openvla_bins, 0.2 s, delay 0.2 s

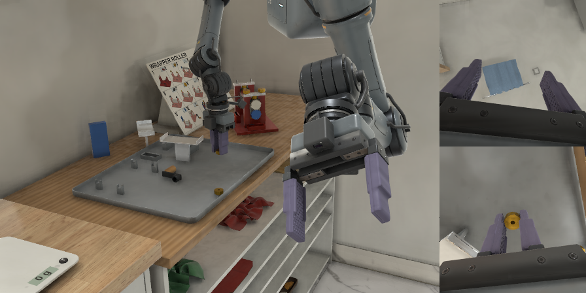R 0 8 1631, 4 94 35, 69 23 -68, 24. L 132 82 591, -9 80 -59, 79 -30 -53, 94. Base. Camera 1499, -4 -93 -35

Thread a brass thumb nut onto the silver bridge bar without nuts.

134 109 148 127 101 118 0 128 128 128 128 128 128 255 128 128 128
